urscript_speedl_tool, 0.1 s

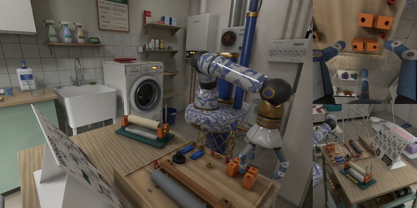R 329 358 457, -1 100 2, 96 0 27, 94, tips 0 -55 146, 48 27 147, -47 27 146. Base. Camera 444, 0 30 95, 100 -1 0

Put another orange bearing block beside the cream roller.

speedl(in_tool([-0.035, 0.022, 0.019, 0.00, -0.02, 0.07]), a=5)
rq_move(85)
set_thumb([0.000, 0.000, 0.000])
set_index([0.000, 0.000, 0.000])
set_middle([0.000, 0.000, 0.000])
set_base([0.000, 0.000, 0.00])
